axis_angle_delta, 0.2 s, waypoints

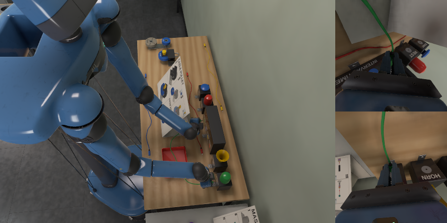R 553 -209 56, 37 4 -93, -11 99 0, 10. L 515 167 53, 29 69 -66, -7 70 71, 10. Base. Camera 333 -596 1379, 0 53 -85, 100 1 0

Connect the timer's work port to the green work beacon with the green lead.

right position: 0.6 0.1 0.1; gripper: 0.0
left position: 0.6 0.1 0.0; rotation: 0.07 0.98 -0.18 0.1; gripper: 0.0
base: 0.0 0.0 0.0
